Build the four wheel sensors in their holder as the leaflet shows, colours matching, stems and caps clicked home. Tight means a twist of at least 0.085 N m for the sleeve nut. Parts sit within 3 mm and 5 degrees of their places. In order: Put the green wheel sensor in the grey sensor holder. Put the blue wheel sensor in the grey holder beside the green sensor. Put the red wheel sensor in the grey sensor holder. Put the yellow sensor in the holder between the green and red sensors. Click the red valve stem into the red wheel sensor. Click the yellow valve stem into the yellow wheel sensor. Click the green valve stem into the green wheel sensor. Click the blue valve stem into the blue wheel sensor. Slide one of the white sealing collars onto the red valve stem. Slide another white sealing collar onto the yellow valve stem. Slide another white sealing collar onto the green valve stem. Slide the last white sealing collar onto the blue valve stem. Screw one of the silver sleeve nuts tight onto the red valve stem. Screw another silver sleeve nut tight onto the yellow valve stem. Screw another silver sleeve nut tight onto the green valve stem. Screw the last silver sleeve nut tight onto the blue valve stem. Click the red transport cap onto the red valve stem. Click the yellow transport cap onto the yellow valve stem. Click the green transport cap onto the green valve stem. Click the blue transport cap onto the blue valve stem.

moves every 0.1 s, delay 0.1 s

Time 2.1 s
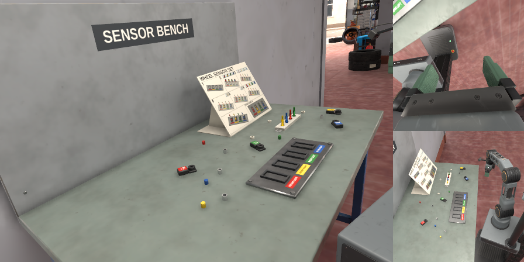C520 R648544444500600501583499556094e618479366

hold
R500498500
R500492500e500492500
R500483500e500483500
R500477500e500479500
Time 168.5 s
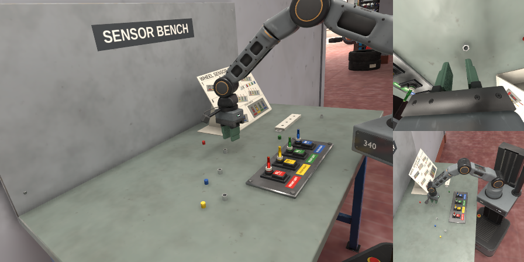C520 R519595476500600500434500575030e579494442

R487513502500491501500
R495507501
hold
R500501500
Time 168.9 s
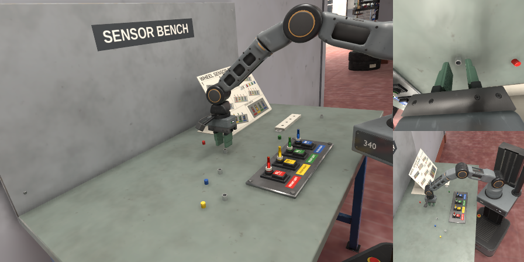C520 R513600477499600500425500566030e575503443

hold
hold
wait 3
R500502500
R500506501501500500500
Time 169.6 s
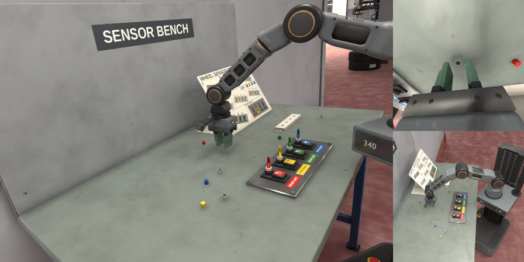C520 R513600477499600500425500567030e575503443

R501512501
R501516500
R501514500
R500509500
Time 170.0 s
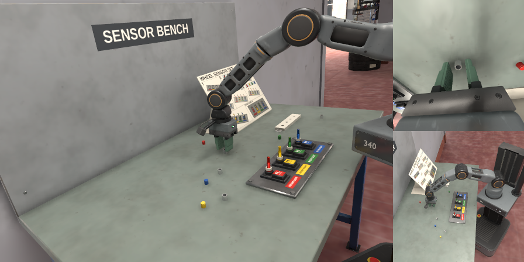C520 R514605477499600501425499567030e574506444

R500504500
hold
hold
R500500500500501500470
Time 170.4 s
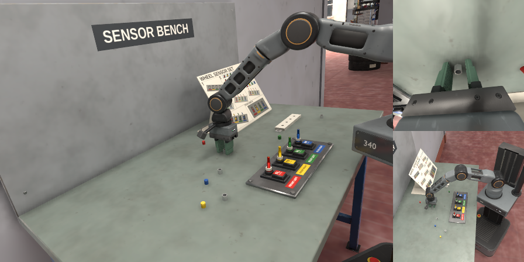C520 R514608477499600501425499567030e573507444

hold
hold
hold
hold
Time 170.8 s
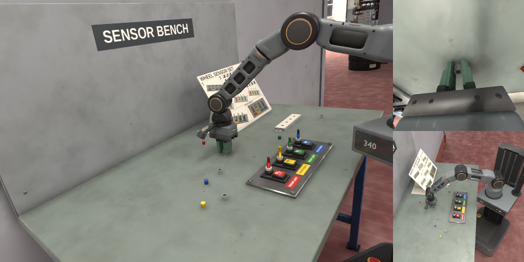C520 R514608477499600501426499567014e573507444

hold
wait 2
R500497500
R501491499500499500500
R503480495500496500500
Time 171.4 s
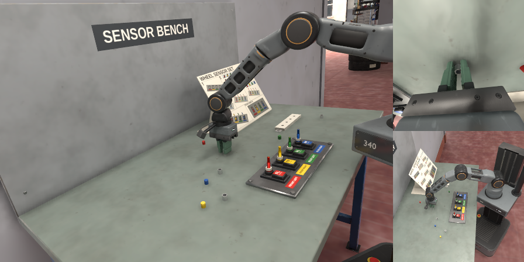C520 R514607477499600501426499567013e573507444

R506471488500493500500
R513468477500486500500
R519470467500479499500
R522472461500476499500
